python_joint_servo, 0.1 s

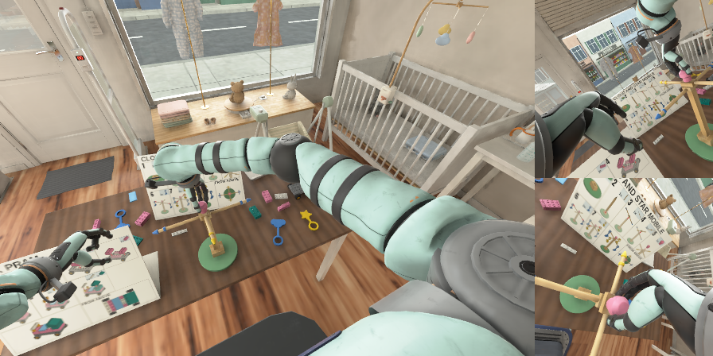R joints 78 14 -81 55 98 -100 113, 515 -16 321, -41 3 -91, 82 -43 -38, 30, tips 12 15 105, 21 56 106, 5 59 105. L joints 15 63 -33 118 46 -38 57, 449 220 361, 23 -37 -90, -92 21 -32, 28, tips 12 -11 105, 13 -67 105, 5 -37 62. Torso joints 445. Base. Head -25 46. Camera 67 -32 858, 63 -29 -72, -42 -91 0
right.servo_j([1.357, 0.238, -1.406, 0.965, 1.717, -1.743, 1.979])
right.gripper.move(0.030)
right.move_thumb(0.012, 0.015, 0.105)
right.move_index(0.021, 0.056, 0.106)
right.move_middle(0.005, 0.059, 0.105)
left.servo_j([0.270, 1.098, -0.581, 2.057, 0.809, -0.663, 1.002])
left.gripper.move(0.028)
left.move_thumb(0.012, -0.011, 0.105)
left.move_index(0.013, -0.067, 0.105)
left.move_middle(0.005, -0.037, 0.062)
torso.move(0.445)
base.move(0.000, 0.000, 0.000)
head.move(-0.431, 0.803)

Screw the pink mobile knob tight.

right.servo_j([1.348, 0.278, -1.409, 1.054, 1.611, -1.618, 1.552])
right.gripper.move(0.036)
right.move_thumb(0.012, 0.011, 0.105)
right.move_index(0.021, 0.061, 0.106)
right.move_middle(0.005, 0.062, 0.105)
left.servo_j([0.271, 1.099, -0.580, 2.060, 0.809, -0.665, 1.004])
